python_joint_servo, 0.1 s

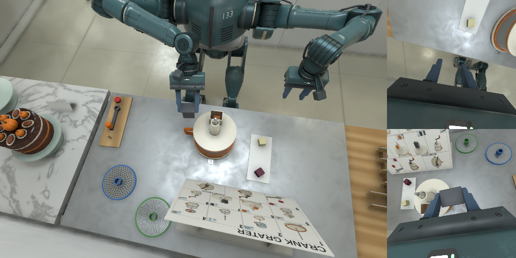R joints 131 19 -109 101 -91 67 75, 516 -21 1030, 62 7 -78, 14 -99 2, 49. L joints 129 63 -104 102 -68 107 41, 405 330 1021, -1 1 -100, 2 -100 -1, 44. Torso joints 265. Base. Camera 839 103 1648, -37 -14 -92, -19 98 -7
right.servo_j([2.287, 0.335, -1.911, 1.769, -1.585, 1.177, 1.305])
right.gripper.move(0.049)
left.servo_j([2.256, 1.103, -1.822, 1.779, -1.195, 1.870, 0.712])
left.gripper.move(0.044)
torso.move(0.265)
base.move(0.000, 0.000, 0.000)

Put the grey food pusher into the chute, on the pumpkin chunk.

right.servo_j([2.285, 0.175, -1.894, 1.720, -1.597, 1.211, 1.476])
right.gripper.move(0.039)
